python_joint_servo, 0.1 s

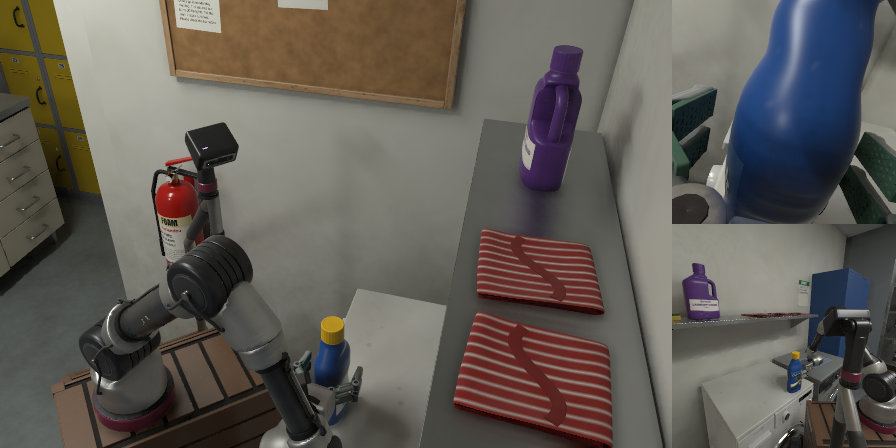R joints -30 38 115 79 89 26, 490 318 132, -64 76 -10, 77 64 0, 108. Camera 1272 -117 1121, -72 40 -56, 48 88 1
arm.servo_j([-0.529, 0.671, 2.007, 1.379, 1.553, 0.458])
arm.gripper.move(0.108)

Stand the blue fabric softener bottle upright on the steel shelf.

arm.servo_j([-0.530, 0.672, 2.008, 1.379, 1.553, 0.458])
arm.gripper.move(0.068)
